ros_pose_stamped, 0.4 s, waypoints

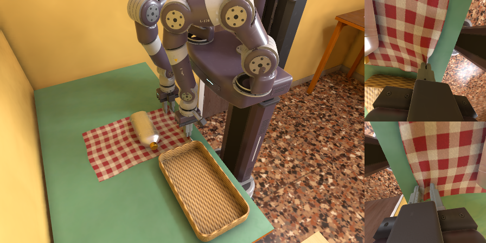R 240 -132 13, 0 0 -100, 100 1 0, 26. L 238 65 36, 0 0 -100, -100 -1 0, 2. Base. Camera 563 692 799, -31 -64 -70, -90 43 0
right_pose: {position: {x: 0.2404, y: -0.1324, z: 0.0133}, orientation: {x: -0.703, y: -0.711, z: 0.001, w: 0.001}}
right_gripper: {position: 0.0262}
left_pose: {position: {x: 0.2379, y: 0.0646, z: 0.0357}, orientation: {x: 0.709, y: -0.705, z: 0.002, w: 0.001}}
left_gripper: {position: 0.0021}
base: {forward: 0.0000, left: 0.0000, turn_left: 0.000}

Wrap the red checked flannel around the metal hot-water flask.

right_pose: {position: {x: 0.2438, y: -0.1325, z: 0.0120}, orientation: {x: -0.703, y: -0.712, z: 0.000, w: -0.002}}
right_gripper: {position: 0.0083}
left_pose: {position: {x: 0.2380, y: 0.0645, z: 0.0357}, orientation: {x: 0.709, y: -0.705, z: 0.001, w: 0.001}}
left_gripper: {position: 0.0016}
base: {forward: 0.0002, left: 0.0002, turn_left: 0.000}
